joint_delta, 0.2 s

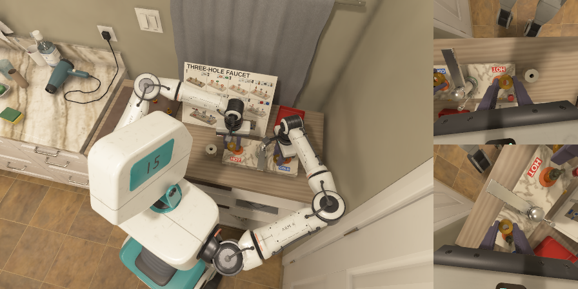R joints 106 36 -103 86 103 -87 -85, 519 -192 96, 1 0 -100, 71 70 1, 37. L joints 120 7 -115 86 -57 75 96, 451 0 116, 0 0 -100, -48 88 0, 38. Torso joints 293. Base. Camera -54 -275 1115, 41 29 -86, 56 -83 -1

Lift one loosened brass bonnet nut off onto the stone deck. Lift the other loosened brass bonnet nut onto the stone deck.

R481505479528488535664490 L468519513552453486332462 B500500500
